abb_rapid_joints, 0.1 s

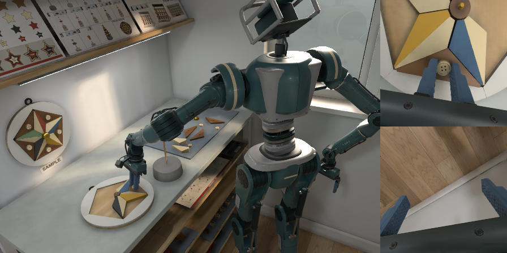R joints -44 38 -21 91 -163 36 -81, 39 -334 630, 0 2 -100, 95 33 1, 110. L joints 92 126 -126 105 64 -60 -77, 98 625 898, -9 21 -97, 93 38 0, 20. Torso joints 507. Base. Camera -920 635 1700, 85 -23 -48, -30 -95 -8
T_ROB_R: MoveAbsJ [-43.7,38.0,-21.4,90.6,-163.0,36.4,-80.8], vmax, fine, tool0;
T_ROB_R: g_MoveTo 110.0;
T_ROB_L: MoveAbsJ [91.9,126.1,-125.6,105.3,63.6,-59.7,-77.0], vmax, fine, tool0;
T_ROB_L: g_MoveTo 20.4;
Set_torso [507.1];
Set_base [0.0,0.0,0.0];

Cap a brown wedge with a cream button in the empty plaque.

T_ROB_L: MoveAbsJ [91.9,125.7,-126.4,104.9,63.4,-58.9,-76.6], vmax, fine, tool0;
T_ROB_L: g_MoveTo 0.0;
